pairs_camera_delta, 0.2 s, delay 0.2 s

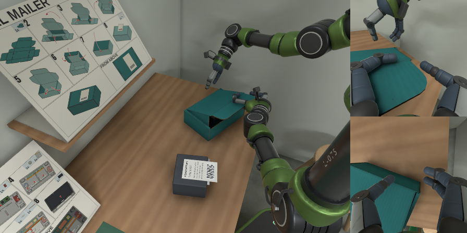R 163 -154 1072, -30 72 63, 44 -48 76, 59, tips 0 -38 141, 12 39 143, -12 38 143. L 289 -94 965, -21 -49 85, 97 -24 10, 42, tips 0 30 130, 12 -29 131, -12 -29 131. Camera 740, -1 -71 -70

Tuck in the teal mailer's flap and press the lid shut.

R: position x=+4 y=+6 z=-1 rotation rx=+0.4 ry=-0.1 rz=+0.0 grip=+5 thumb thumb_x=+0 thumb_y=-3 thumb_z=-1 index index_x=+0 index_y=+2 index_z=-2 middle middle_x=+0 middle_y=+2 middle_z=-2 | L: position x=-5 y=+8 z=+20 rotation rx=+7.3 ry=-3.5 rz=+3.7 grip=-1 thumb thumb_x=+0 thumb_y=+1 thumb_z=+0 index index_x=+0 index_y=+0 index_z=+0 middle middle_x=+0 middle_y=+0 middle_z=+0
